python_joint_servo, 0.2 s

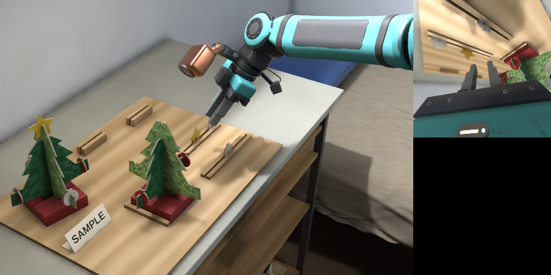R joints 25 -6 114 34 61 -79, 625 -141 113, 41 35 -84, -65 76 0, 24. Camera 134 877 842, 36 -73 -57, -89 -45 1
arm.servo_j([0.433, -0.101, 1.998, 0.591, 1.067, -1.385])
arm.gripper.move(0.024)

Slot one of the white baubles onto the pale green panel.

arm.servo_j([0.493, -0.023, 1.927, 0.603, 1.198, -1.606])
